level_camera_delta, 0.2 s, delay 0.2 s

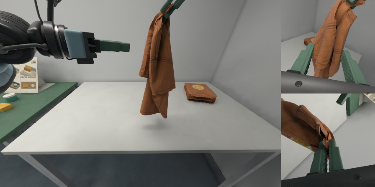R 69 -58 323, -59 69 41, -76 -65 0, 5. L -56 24 299, 87 10 49, 49 1 -87, 50. Base. Head 0 31. Camera 1212, 0 52 85, 100 0 0

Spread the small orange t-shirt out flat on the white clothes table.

R500500500500500500502 L519499490502482494496
